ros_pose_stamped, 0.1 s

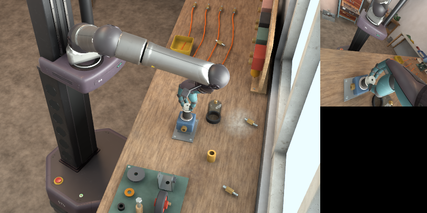R 530 15 130, 1 -1 -100, -94 35 -1, 20, tips 14 29 125, 24 64 125, 5 65 126, -10 43 56, -22 42 51. Base. Camera 1037 -911 1179, -39 58 -71, 82 57 1
pose: {position: {x: 0.5302, y: 0.0151, z: 0.1304}, orientation: {x: -0.569, y: 0.823, z: -0.005, w: 0.002}}
gripper: {position: 0.0197}
thumb: {thumb_x: 0.0137, thumb_y: 0.0294, thumb_z: 0.1245}
index: {index_x: 0.0239, index_y: 0.0635, index_z: 0.1254}
middle: {middle_x: 0.0051, middle_y: 0.0646, middle_z: 0.1260}
ring: {ring_x: -0.0098, ring_y: 0.0430, ring_z: 0.0555}
little: {little_x: -0.0217, little_y: 0.0416, little_z: 0.0508}
base: {forward: 0.0000, left: 0.0000, turn_left: 0.000}

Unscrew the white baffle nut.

pose: {position: {x: 0.5297, y: 0.0135, z: 0.1297}, orientation: {x: -0.494, y: 0.870, z: -0.005, w: 0.002}}
gripper: {position: 0.0269}
thumb: {thumb_x: 0.0142, thumb_y: 0.0244, thumb_z: 0.1244}
index: {index_x: 0.0239, index_y: 0.0691, index_z: 0.1253}
middle: {middle_x: 0.0047, middle_y: 0.0702, middle_z: 0.1260}
ring: {ring_x: -0.0099, ring_y: 0.0433, ring_z: 0.0551}
little: {little_x: -0.0213, little_y: 0.0416, little_z: 0.0509}
base: {forward: 0.0001, left: 0.0001, turn_left: 0.000}
